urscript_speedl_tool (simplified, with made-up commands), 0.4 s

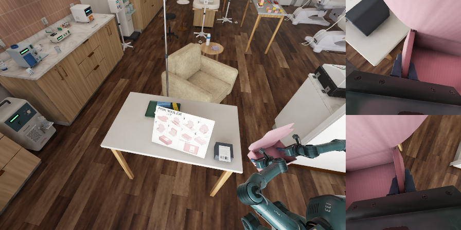R 759 1009 534, -19 84 51, 94 0 35, 9. L 544 1009 451, -19 83 52, 94 0 35, 9. Base. Camera 1929, 0 76 64, 100 0 0

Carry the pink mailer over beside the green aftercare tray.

right: speedl(in_tool([0.000, 0.000, 0.000, 0.00, 0.00, 0.00]), a=5)
right: rq_move(238)
left: speedl(in_tool([0.000, 0.000, 0.000, 0.00, 0.00, 0.00]), a=5)
left: rq_move(238)
set_base([-0.037, 0.081, -0.109])
